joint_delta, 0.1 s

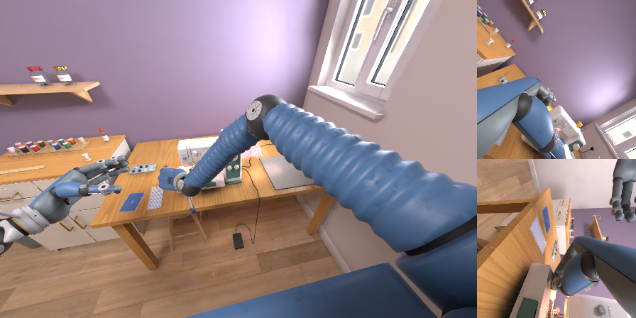R joints 98 -13 34 77 6 42 -102, 820 178 853, 81 -17 -56, 25 97 7, 0, tips 26 65 198, 30 89 201, 11 69 111, -19 65 97. L joints 129 68 6 113 82 -46 -88, 631 342 1087, 25 -97 -3, -97 -25 3, 154, tips 26 17 196, 37 -167 198, 7 -168 200, -22 -169 194. Torso joints 315. Camera 105 -11 1493, 78 -17 -60, -20 -98 1

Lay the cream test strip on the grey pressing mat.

R513499499509514492497501t503525491i505474490m500500495r500501496 L501500500500500500500500
